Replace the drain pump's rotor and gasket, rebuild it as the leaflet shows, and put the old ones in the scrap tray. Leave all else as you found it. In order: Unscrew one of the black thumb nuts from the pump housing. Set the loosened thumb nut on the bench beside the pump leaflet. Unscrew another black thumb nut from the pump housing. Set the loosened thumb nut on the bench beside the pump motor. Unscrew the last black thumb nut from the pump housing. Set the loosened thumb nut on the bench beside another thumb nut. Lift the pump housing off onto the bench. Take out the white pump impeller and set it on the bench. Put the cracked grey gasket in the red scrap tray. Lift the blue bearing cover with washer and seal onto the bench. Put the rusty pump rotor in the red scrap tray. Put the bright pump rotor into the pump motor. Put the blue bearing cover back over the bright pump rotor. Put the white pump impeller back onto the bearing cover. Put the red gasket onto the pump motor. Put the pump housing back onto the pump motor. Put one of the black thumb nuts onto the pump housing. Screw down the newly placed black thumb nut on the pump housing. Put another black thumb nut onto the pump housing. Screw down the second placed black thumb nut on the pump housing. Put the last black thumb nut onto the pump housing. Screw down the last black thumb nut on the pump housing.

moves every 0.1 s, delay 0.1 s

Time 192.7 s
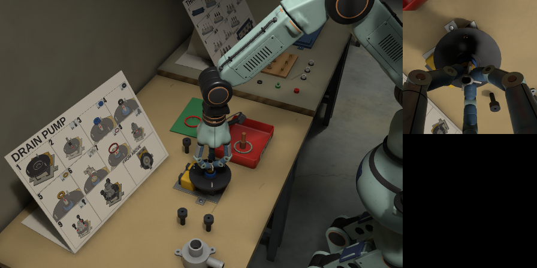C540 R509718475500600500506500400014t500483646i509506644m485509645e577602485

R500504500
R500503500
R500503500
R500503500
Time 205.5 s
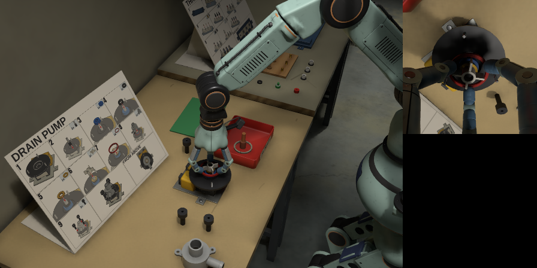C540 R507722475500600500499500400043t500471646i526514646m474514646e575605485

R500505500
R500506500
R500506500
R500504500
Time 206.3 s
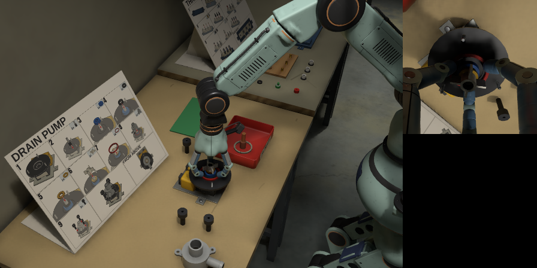C540 R508725475500600500499500400043t500471646i526514646m474514646e573606485

R500503500
R500500500
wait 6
Rt500506498i490495497m510496497
Rt500501499i497499499m503499499
Rt500495500i503502500m497503500
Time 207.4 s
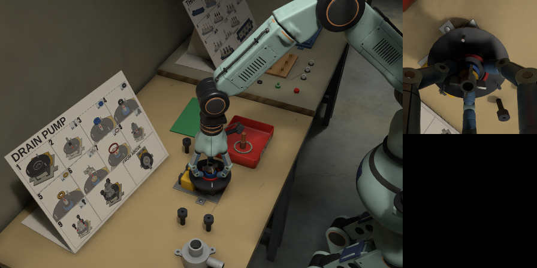C540 R508726475500600500499500400043t500471646i526514646m474514646e573607485

Rt500493501i505503501m495504501
Ri506504501m494505501
Rm496503501
Ri501501500m499501500
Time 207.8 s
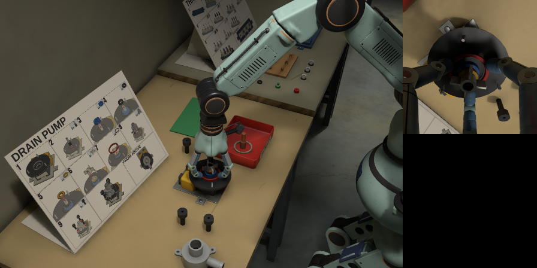C540 R507726475500600500499500400053t500465647i530517647m470517646e573607485

hold
R500495500
R500487500
R500480500
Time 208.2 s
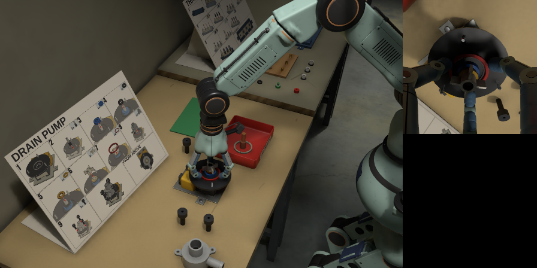C540 R507725475500600500499500400056t500464647i531518647m469518647e574606485

R500478500
R499479495500502500500
R499485488500506500500
R496489475500512500500
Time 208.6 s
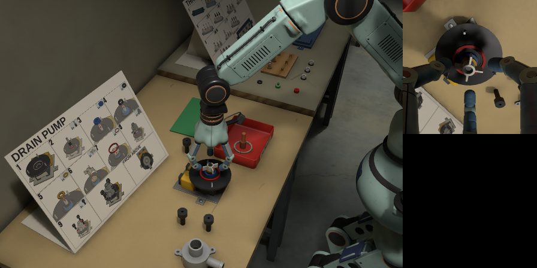C540 R507716474500600500498500400056t500464647i531518647m469518647e577602485

R494492462500517499500
R493495452500520500500
R492497447500522500500
R492499445499522500500
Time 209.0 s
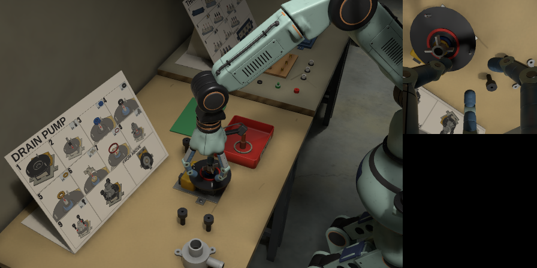C540 R505712459500600500475500403056t500464647i531518647m469518647e577603478

R492501444499522500500
R492503444499522500500
R492504444500523501500
R492506448500522501500
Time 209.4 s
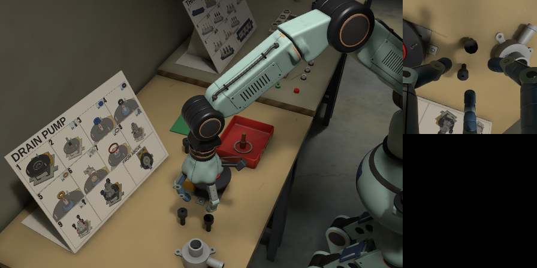C540 R501713432500600500441501419056t500464647i531518647m469518647e572613462

R493509454499521500500
R495511468499517500500
R497512481499512501500
R499509491499507501500
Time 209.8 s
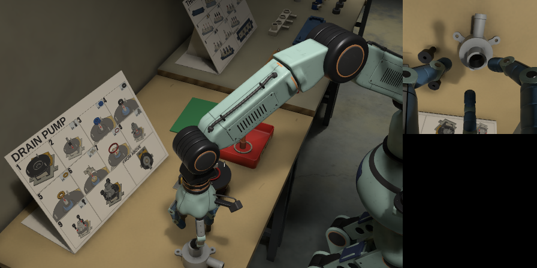C540 R499716415501600501422501437056t500464647i531518647m469518647e569621454

hold
hold
hold
hold
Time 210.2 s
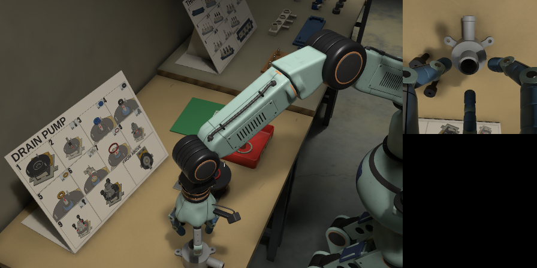C540 R498718413500600500418500443056t500464647i531518647m469518647e569623453

R500507501t500502500i498499500m501499500
R500514502500501500500t500505498i494496498m506497498
R501518501t500501500i499499500m501500500
R501519500m500500501
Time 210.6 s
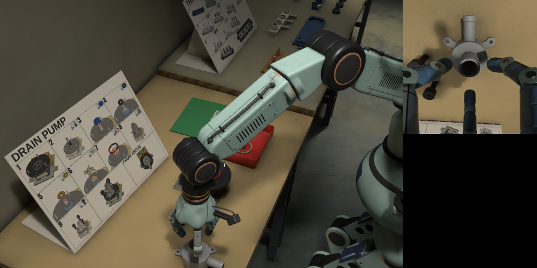C540 R498721413500600500418500443052t500466647i529517647m471517646e568624453

R500516500m498501501
R500511500i501501500
R500506500
hold
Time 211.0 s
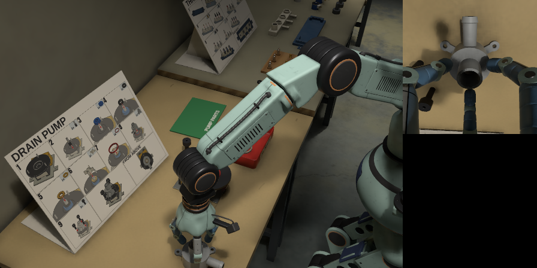C540 R499728413500600500418500443052t500466647i529517647m471517647e566627452

hold
hold
Rt500506500i496498500m504497500
hold
Rt500506500i496498500m504497500
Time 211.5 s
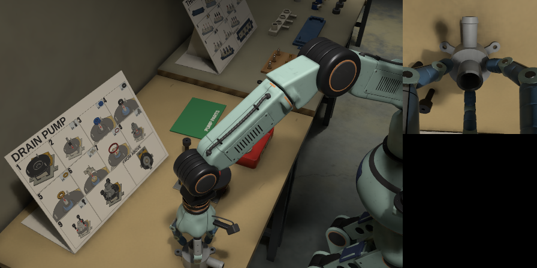C540 R499728413500600500418500443048t500468647i528516647m472516647e566627452

Rt500506500i496497500m505497500
Rt500506500i496497500m505498500
Rt500506500i496498500m505498500
Rt500506500i496498500m505497500
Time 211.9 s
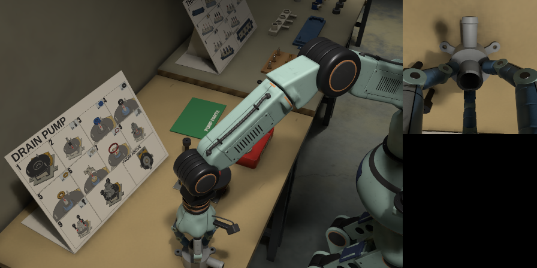C540 R499728413500600500418500443035t500476647i523513647m478513647e566627452

Rt500501500i496498500m500499500
Rt500502499i499499499m502498499
Rt500509496i490494496m511493495
Rt500515493i484491491m519489490
Rt500515493i483490491
hold
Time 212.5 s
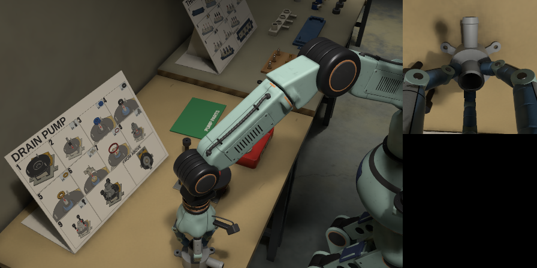C540 R499728413500600500418500443030t500479646i521512646m480512646e566627452

hold
R500494500
R500485501i483492492
R500475503
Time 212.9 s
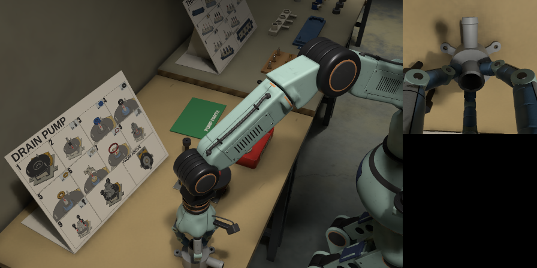C540 R499728413500600500418500443029t500480646i521511646m480512646e567626452

R501467507
R502465514
R503467520
R504472526
